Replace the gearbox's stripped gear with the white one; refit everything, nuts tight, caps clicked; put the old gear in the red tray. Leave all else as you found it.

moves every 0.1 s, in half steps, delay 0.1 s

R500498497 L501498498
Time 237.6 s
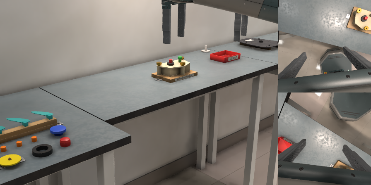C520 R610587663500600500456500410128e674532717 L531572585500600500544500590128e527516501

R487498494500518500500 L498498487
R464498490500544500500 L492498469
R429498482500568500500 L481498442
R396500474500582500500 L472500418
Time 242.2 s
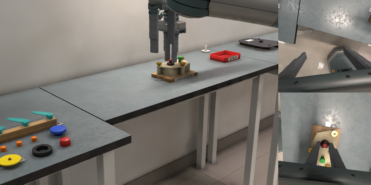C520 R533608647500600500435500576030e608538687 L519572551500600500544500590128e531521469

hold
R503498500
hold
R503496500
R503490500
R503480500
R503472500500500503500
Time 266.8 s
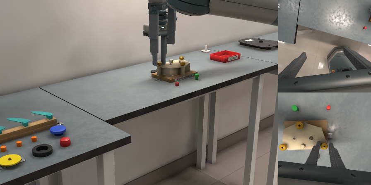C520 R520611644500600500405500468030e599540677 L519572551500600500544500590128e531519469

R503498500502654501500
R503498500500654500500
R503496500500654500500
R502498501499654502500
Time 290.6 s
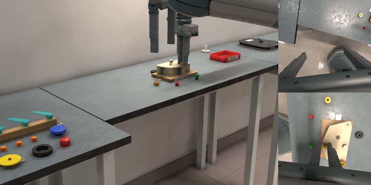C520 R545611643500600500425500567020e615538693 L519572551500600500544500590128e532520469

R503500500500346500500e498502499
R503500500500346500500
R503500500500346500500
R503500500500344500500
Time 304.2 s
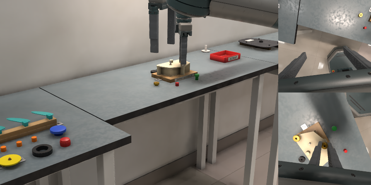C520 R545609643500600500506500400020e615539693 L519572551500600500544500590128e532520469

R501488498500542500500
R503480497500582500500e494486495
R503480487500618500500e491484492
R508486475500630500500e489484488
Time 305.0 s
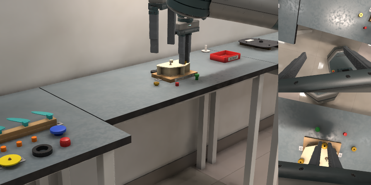C520 R547609637500600500416500446020e613537691 L519572551500600500544500590128e532521469

R511538454500638500500
R509544458499638502500
R509548465499638502500
R509550471499638502500e485526490
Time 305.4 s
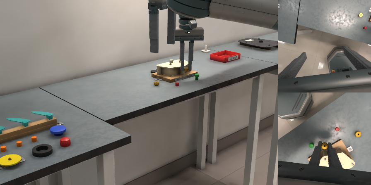C520 R548616630500600500402500518020e610541688 L519572551500600500544500590128e532521469

R507548480499638502500
R505544485500630500500
R504536493500596500500
R503528497500556500500
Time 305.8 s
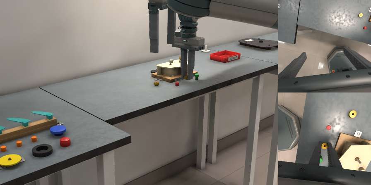C520 R549623627500600500436500577020e608545687 L519572551500600500544500590128e532520469

R503516500
hold
hold
hold
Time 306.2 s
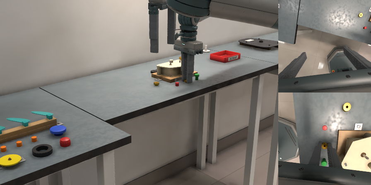C520 R549625627500600500445500583020e608546687 L519572551500600500544500590128e532520469

hold
R503502500500500500514
hold
hold
hold
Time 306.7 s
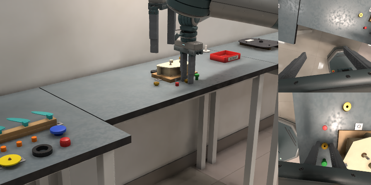C520 R549626627500600500445500583034e608546687 L519572551500600500544500590128e532520469

R502486501
R502466501
R501436508500522500500
R502410520500562500500
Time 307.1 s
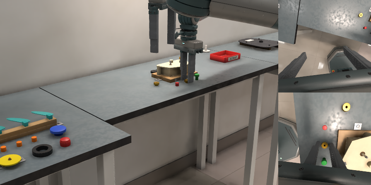C520 R549622627500600500446500584034e608544687 L519572551500600500544500590128e532520469

R501398543500600500500
R500406571500624500500
R498422595500634500500
R496444615500636500500e548468539
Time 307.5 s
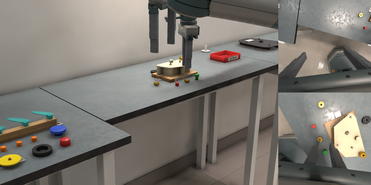C520 R548607636500600500502500600034e613536691 L519572551500600500544500590128e532520469

R496464625500638500500e553474540
R495480630500636500500
R496498625500638500500
R498514616500636500500
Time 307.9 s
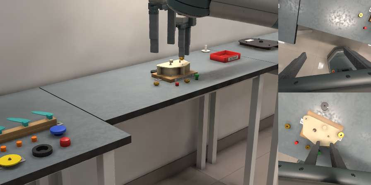C520 R547603656500600499570500572034e622533698 L519572551500600500544500590128e532520469

R499528591502638501500
R499538557503636500500
R501538527503638500500
R501532508501636498500
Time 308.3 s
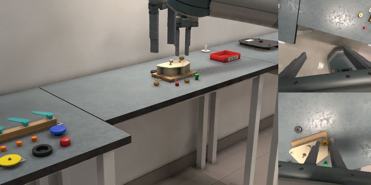C520 R547608667500600500600500505034e625536700 L519572551500600500544500590128e532520469

R502520501500614500500e493506496
R503510500500576500500
R501502498
hold
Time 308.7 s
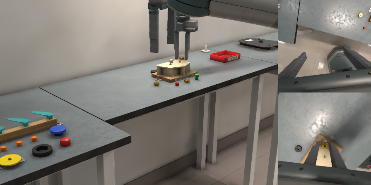C520 R547611668500600500590500457034e625536700 L519572551500600500544500590128e532520469

R501498498
hold
hold
R503498500500488500466
R503498500500470500500
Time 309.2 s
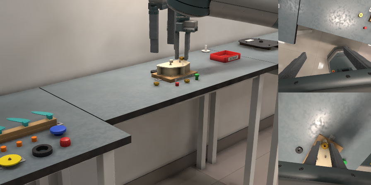C520 R547611668500600500590500456022e625536700 L519572551500600500544500590128e532520469

R503498500500430500500
R500498500500392500500
R500498500500366500500
R500498500500352500500
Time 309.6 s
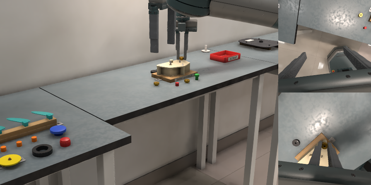C520 R547611668500600500600500502020e625537700 L519572551500600500544500590128e532520469

R500498500499348502500e500506500
R502498501499346502500
R502498501499346502500
R502498501500346500500
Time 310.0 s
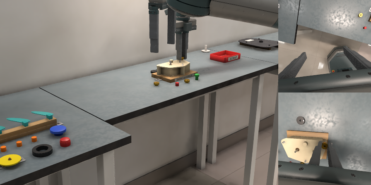C520 R547611668500600500566500575020e625538700 L519572551500600500544500590128e532520469

R500498500500346500500
R500498500499346502500e498500499
R500498500499346502500
R500498500500346500500
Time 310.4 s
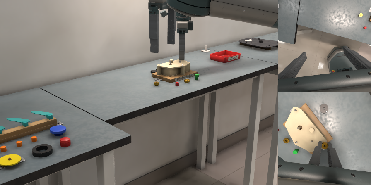C520 R547611668500600500489500599020e625538700 L519572551500600500544500590128e532520469

R500498500500346500500
R500498500500346500500
R500498500500346500500
R500498500500346500500
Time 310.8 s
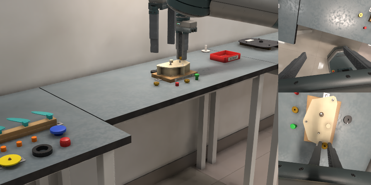C520 R547611668500600500419500559020e625539700 L519572551500600500544500590128e532520469

R500498500500346500500
R500498500500346500500e498504499
R501498498500344500500
R501498498500344500500
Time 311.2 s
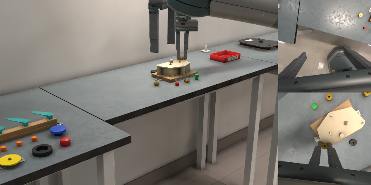C520 R547611668500600500402500479020e626539701 L519572551500600500544500590128e532520469

R501498498500346500500
R501498498500346500500e497500497
R501500498500346500500
R500500500500354500500
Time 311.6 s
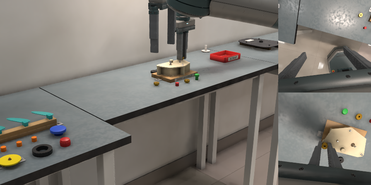C520 R547611668500600500450500413020e626540701 L519572551500600500544500590128e532521469

R500500500500392500500
R500500500500436500500
hold
hold
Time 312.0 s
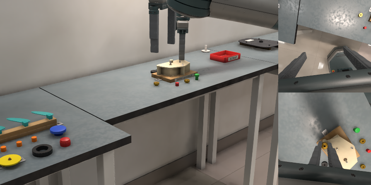C520 R547611668500600500495500400020e626540701 L519572551500600500544500590128e532521469

hold
hold
R503500500500514500510
R503500500500532500500
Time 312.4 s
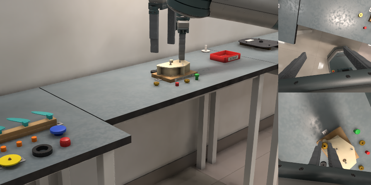C520 R547611668500600500495500400025e626540701 L519572551500600500544500590128e532521469

R503500500500570500500
R503498500500606500500
R503496500500634500500
R501496498500648500500
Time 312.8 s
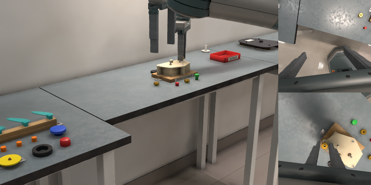C520 R547611668500600500450500413030e626540701 L519572551500600500544500590128e532521469

R501498498500652500500e495494496
R501498498500654500500
R502498501500654500500
R502496501500654500500
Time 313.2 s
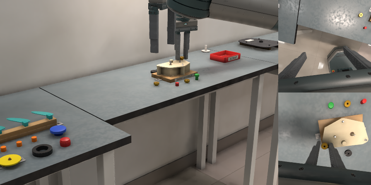C520 R547611668500600500402500478030e625539700 L519572551500600500544500590128e532521469

R503498500500654500500
R501498498500654500500
R501500498500654500500
R501498498500654500500e498496499
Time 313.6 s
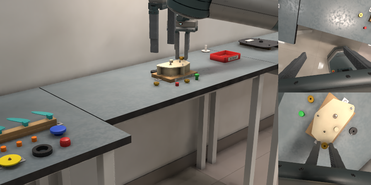C520 R547611668500600500418500558030e625539700 L519572551500600500544500590128e532521469

R503498500500654500500
R503498500502654501500
R503500500502654501500
R501500498502654501500
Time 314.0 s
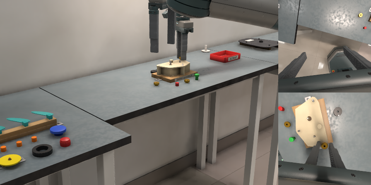C520 R547611668500600500488500599030e625538700 L519572551500600500544500590128e532521469

R500498500500654500500e497496497
R502498501500654500500
R503498500500654500500
R503498500500654500500
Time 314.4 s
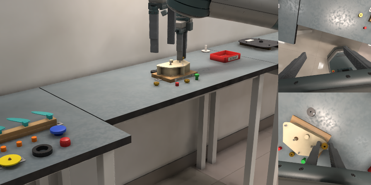C520 R547611668500600500566500575030e625538700 L519572551500600500544500590128e532521469

R503498500500654500500e497494497
R501498498500648500500
R501498498500608500500
R501498498502562501500
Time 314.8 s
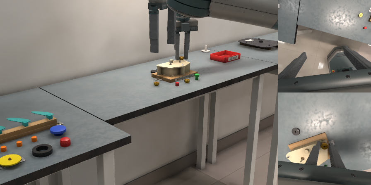C520 R547611668500600500600500507030e625537700 L519572551500600500544500590128e532521469

hold
hold
R503498500500502500500
hold
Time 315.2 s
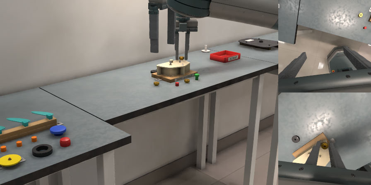C520 R547611668500600500600500496030e625536700 L519572551500600500544500590128e532521469

R503498500500498500470
R502498501500488500500
R500498500500470500500
R500498500500432500500
R500498500500394500500
